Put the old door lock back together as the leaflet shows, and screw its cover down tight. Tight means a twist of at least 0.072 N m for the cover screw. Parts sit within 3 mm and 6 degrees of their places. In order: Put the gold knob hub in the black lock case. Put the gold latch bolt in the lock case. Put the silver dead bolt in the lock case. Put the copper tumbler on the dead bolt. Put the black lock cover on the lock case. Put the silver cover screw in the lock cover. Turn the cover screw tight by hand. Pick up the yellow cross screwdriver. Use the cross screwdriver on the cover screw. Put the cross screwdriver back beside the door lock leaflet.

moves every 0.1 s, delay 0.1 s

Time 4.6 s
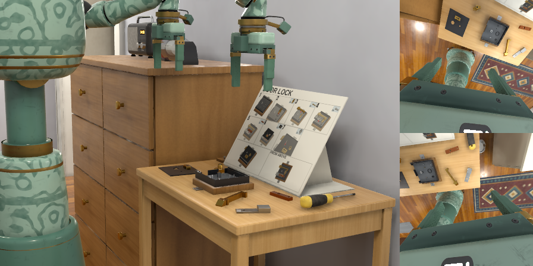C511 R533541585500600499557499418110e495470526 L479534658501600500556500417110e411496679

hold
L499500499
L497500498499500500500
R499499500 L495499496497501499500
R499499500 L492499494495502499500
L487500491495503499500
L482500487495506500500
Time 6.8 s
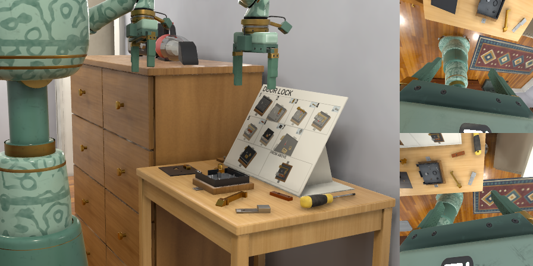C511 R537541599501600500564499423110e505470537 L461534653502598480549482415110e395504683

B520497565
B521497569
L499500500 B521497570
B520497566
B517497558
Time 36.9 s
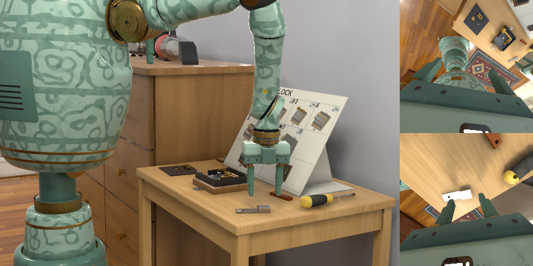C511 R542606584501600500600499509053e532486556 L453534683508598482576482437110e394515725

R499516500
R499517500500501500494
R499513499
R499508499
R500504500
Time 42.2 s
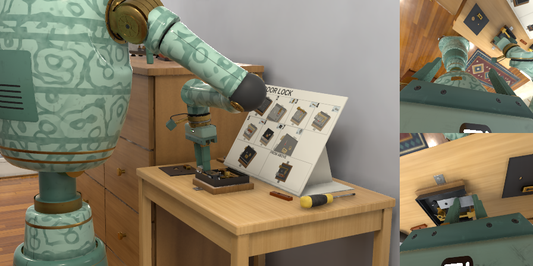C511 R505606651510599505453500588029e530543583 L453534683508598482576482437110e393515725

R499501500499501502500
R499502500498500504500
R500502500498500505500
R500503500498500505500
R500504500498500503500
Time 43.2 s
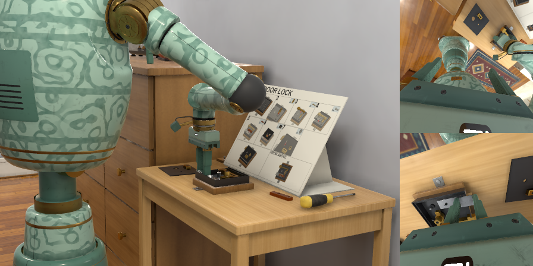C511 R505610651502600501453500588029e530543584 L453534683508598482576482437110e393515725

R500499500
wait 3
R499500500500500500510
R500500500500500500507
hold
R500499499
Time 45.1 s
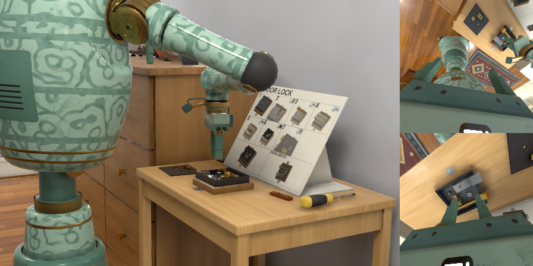C511 R519596642501600500490500599039e536526573 L453534683508598482576482437110e393515725

R541500471500531500503
R541499470500531500500
R541499470500532500500
R542500470500532500500
R540500470500530500500
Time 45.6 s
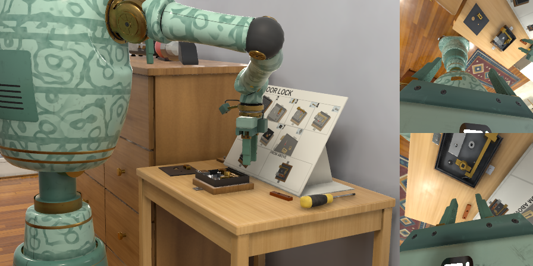C511 R541596626501600500548500588042e536507563 L453534683508598482576482437110e393515725

R536502473500527500500
R531505477500524500500
R522512484500518500500
R513518490500512500500
R505518495500506500500
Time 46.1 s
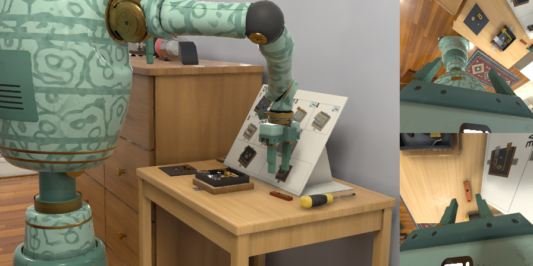C511 R556601616500600500578500562042e536504561 L453534683508598482576482437110e393515725

R501513498
R500508500500500499500
R500503500
hold
R499500500
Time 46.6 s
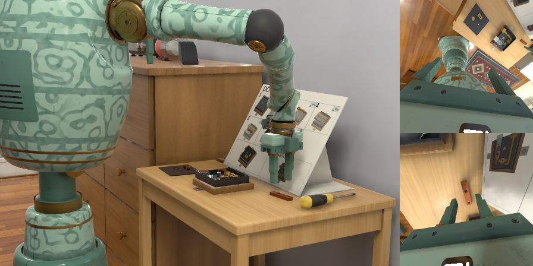C511 R557606615501600500579499561042e536506561 L453534683508598482576482437110e393515725

hold
hold
R500500500
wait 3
R500507499500500500494
R501514499500501500489
R501519499
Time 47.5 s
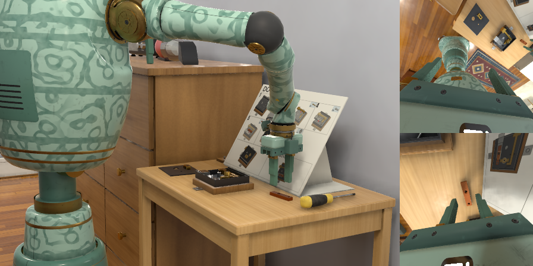C511 R557609615501600500580500560031e536509562 L453534683508598482576482437110e393515725

R500520499500500500494
R500516500
R500510500
R499505500
hold
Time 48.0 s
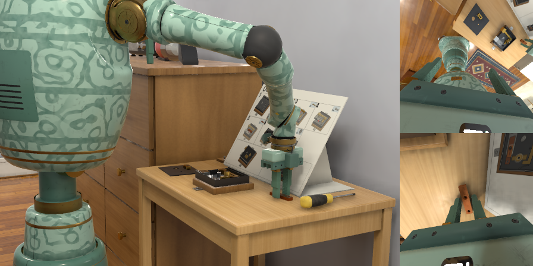C511 R557616615500600500580500560025e536515563 L453534683508598482576482437110e393515725

hold
hold
R500499500500500500474
hold
hold
hold
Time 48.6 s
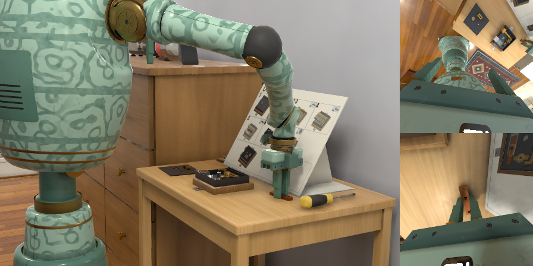C511 R557616615500600500580500560015e536515563 L453534683508598482576482437110e393515725

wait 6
R500490499
R499480500
R498471501500501500500
R495465502
R489467506500502500500
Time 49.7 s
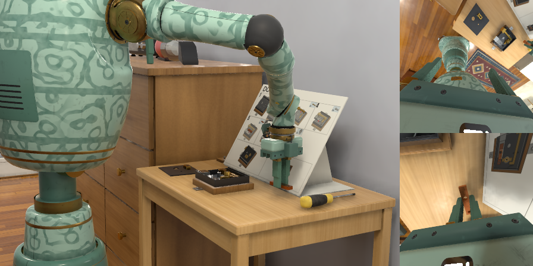C511 R556605615501600500580499560015e536506561 L453534683508598482576482437110e393515725

R481475510500502501500
R471486515500503501500
R464493519500503500500
R458497523500504500500
R456499524500504501500
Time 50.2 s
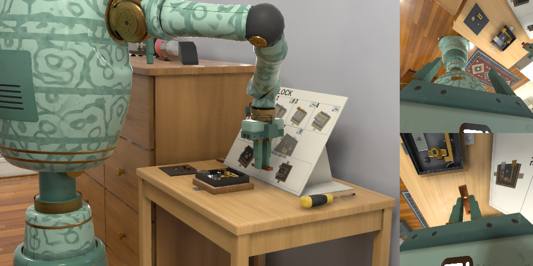C511 R542598623501600500583499556015e536504561 L453534683508598482576482437110e393515725

R455500524499504501500
R456500523500504500500
R459500522500503500500
R463502519500503500500
R473509514
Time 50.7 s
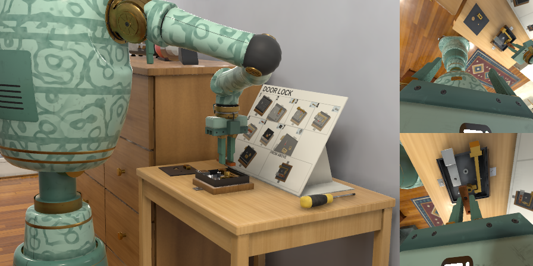C511 R517598636501600500587499549015e536523569 L453534683508598482576482437110e393515725

R483515509500501500500
R491516504500501501500
R497513501
R499507499
R499503500
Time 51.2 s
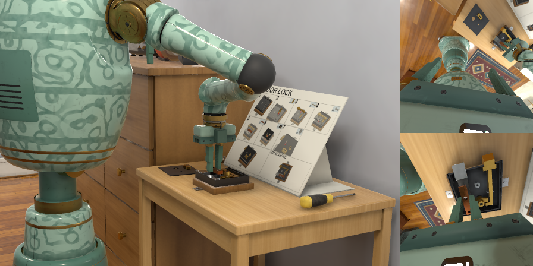C511 R512605638500600500588500548015e533531572 L453534683508598482576482437110e393515725

hold
R500500500
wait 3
R500501500500500499500
R500503500
R500504500
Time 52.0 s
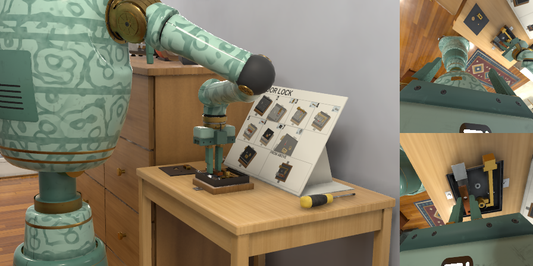C511 R512606638501600500588499548015e533532572 L453534683508598482576482437110e393515725

R500504500
R500505499
R500505499
R499504500
R500505500
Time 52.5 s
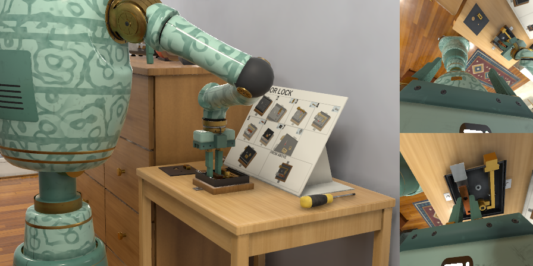C511 R512609638501600500588499548015e533533572 L453534683508598482576482437110e393515725

R500504500
hold
hold
R500500500500500500510
R500500500500500500505
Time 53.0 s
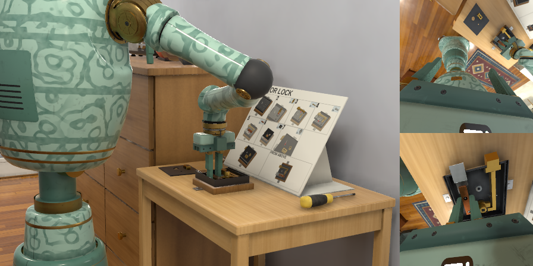C511 R513610638501600500588499548023e532534572 L453534683508598482576482437110e393515725

hold
R499500499
hold
hold
hold
R500490500
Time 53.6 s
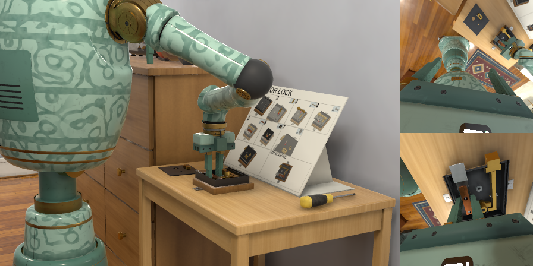C511 R512610638501600500588499548020e532534572 L453534683508598482576482437110e393515725

R500481501
R499474503
R497471507500501500505
R493477516
R490486526500501500505
